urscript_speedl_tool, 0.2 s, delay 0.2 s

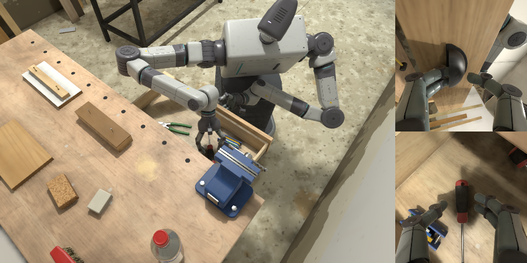R 34 958 533, 7 86 -51, -99 2 -10, 50, tips 0 -34 146, 12 32 146, -12 33 146. L 62 959 763, -84 -26 -47, 22 -97 13, 14, tips 0 18 128, 12 -10 129, -12 -16 135. Camera 1014, -2 84 54, 100 2 0

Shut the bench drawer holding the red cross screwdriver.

speedl(in_tool([0.061, -0.008, -0.198, 0.00, 0.00, 0.00]), a=5) # right
rq_move(153) # right
set_thumb([0.000, 0.000, 0.000]) # right
set_index([0.000, 0.000, 0.000]) # right
set_middle([0.000, 0.000, 0.000]) # right
speedl(in_tool([0.018, -0.010, 0.045, 0.00, 0.00, 0.00]), a=5) # left
rq_move(255) # left
set_thumb([0.000, 0.000, 0.000]) # left
set_index([0.000, 0.000, 0.000]) # left
set_middle([0.000, 0.000, 0.000]) # left
